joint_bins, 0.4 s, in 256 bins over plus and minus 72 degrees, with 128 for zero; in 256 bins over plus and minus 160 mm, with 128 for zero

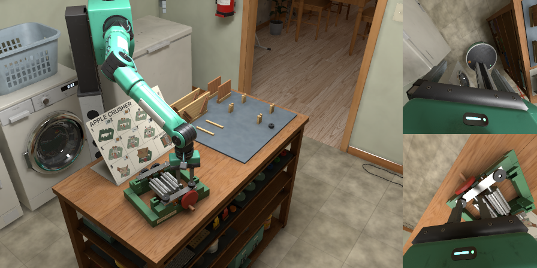R joints 39 98 -79 54 -59 63 41, 251 -922 140, 0 0 -100, -100 4 0, 37. L joints 108 68 -77 137 -63 105 -107, 352 278 429, -1 0 -100, 0 -100 0, 110. Torso joints 791. Base. Camera 69 -2018 1138, 18 80 -58, 98 -22 0

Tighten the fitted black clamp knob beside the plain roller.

129 129 122 124 134 127 40 93 128 128 128 128 128 128 128 255 128 128 128 128
